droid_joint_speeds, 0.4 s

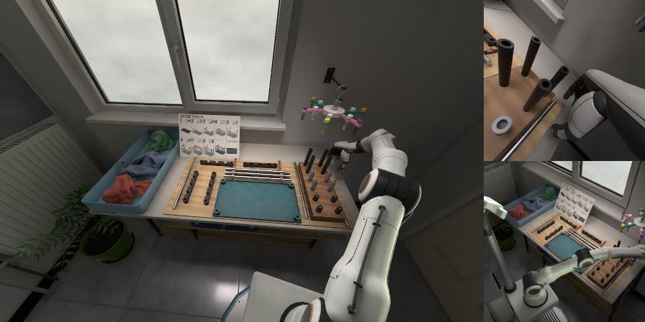R joints 18 59 46 17 61 -78, 861 -148 97, -1 0 -100, 88 47 -1, 50, tips 21 17 177, 22 116 178, 9 62 105, -14 57 93, -30 55 85. Torso joints 498. Base. Camera 23 180 770, 70 22 -68, 29 -96 0

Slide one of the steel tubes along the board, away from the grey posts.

[-0.03, 0.24, -0.23, 0.01, -0.03, 0.03, 0.63, 0.000, 0.000, 0.000, 0.000, 0.000, 0.000, 0.000, 0.000, 0.000, 0.000, 0.000, 0.000, 0.000, 0.000, 0.000, 0.000, 0.000, 0.000, 0.000]
